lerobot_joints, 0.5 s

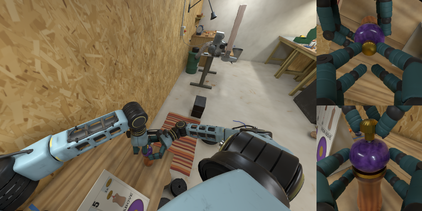R joints -11 59 -24 104 142 -59 -21, 337 -145 129, 7 99 -14, 100 -7 0, 49, tips 19 -32 131, 19 33 131, -19 29 130, -19 -30 131. L joints 82 -5 -89 89 82 -91 59, 348 -125 190, 0 -1 -100, -82 57 0, 16, tips 19 16 131, 19 -17 131, -19 -11 130, -19 11 130. Torso joints 819. Base. Camera 119 -51 664, 59 -43 -68, -59 -81 0
{"right_j1.pos": -11.5, "right_j2.pos": 58.6, "right_j3.pos": -23.5, "right_j4.pos": 104.0, "right_j5.pos": 141.9, "right_j6.pos": -59.3, "right_j7.pos": -21.3, "right_grip.pos": 44, "right_thumb_x.pos": 18.6, "right_thumb_y.pos": -31.9, "right_thumb_z.pos": 130.8, "right_index_x.pos": 18.6, "right_index_y.pos": 32.9, "right_index_z.pos": 130.9, "right_middle_x.pos": -18.6, "right_middle_y.pos": 29.4, "right_middle_z.pos": 130.4, "right_ring_x.pos": -18.6, "right_ring_y.pos": -29.8, "right_ring_z.pos": 130.8, "left_j1.pos": 81.7, "left_j2.pos": -5.0, "left_j3.pos": -89.3, "left_j4.pos": 88.8, "left_j5.pos": 81.5, "left_j6.pos": -90.7, "left_j7.pos": 59.3, "left_grip.pos": 15, "left_thumb_x.pos": 18.7, "left_thumb_y.pos": 16.0, "left_thumb_z.pos": 131.0, "left_index_x.pos": 18.6, "left_index_y.pos": -16.6, "left_index_z.pos": 131.0, "left_middle_x.pos": -18.6, "left_middle_y.pos": -11.2, "left_middle_z.pos": 129.6, "left_ring_x.pos": -18.6, "left_ring_y.pos": 11.1, "left_ring_z.pos": 129.6, "t1.pos": 818.7, "forward.pos": 0.0, "left.pos": 0.0, "turn_left.pos": 0.0}

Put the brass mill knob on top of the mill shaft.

{"right_j1.pos": -11.5, "right_j2.pos": 58.7, "right_j3.pos": -23.5, "right_j4.pos": 104.1, "right_j5.pos": 142.0, "right_j6.pos": -59.3, "right_j7.pos": -21.3, "right_grip.pos": 31, "right_thumb_x.pos": 18.6, "right_thumb_y.pos": -23.6, "right_thumb_z.pos": 129.2, "right_index_x.pos": 18.6, "right_index_y.pos": 19.7, "right_index_z.pos": 128.2, "right_middle_x.pos": -18.6, "right_middle_y.pos": 20.4, "right_middle_z.pos": 128.6, "right_ring_x.pos": -18.6, "right_ring_y.pos": -18.9, "right_ring_z.pos": 127.9, "left_j1.pos": 83.8, "left_j2.pos": -9.8, "left_j3.pos": -91.1, "left_j4.pos": 81.6, "left_j5.pos": 83.9, "left_j6.pos": -88.6, "left_j7.pos": -18.6, "left_grip.pos": 2, "left_thumb_x.pos": 18.7, "left_thumb_y.pos": 13.1, "left_thumb_z.pos": 130.1, "left_index_x.pos": 17.6, "left_index_y.pos": -12.0, "left_index_z.pos": 129.6, "left_middle_x.pos": -18.6, "left_middle_y.pos": -12.8, "left_middle_z.pos": 129.9, "left_ring_x.pos": -18.6, "left_ring_y.pos": 12.6, "left_ring_z.pos": 129.9, "t1.pos": 818.3, "forward.pos": 0.1, "left.pos": 0.0, "turn_left.pos": 0.0}
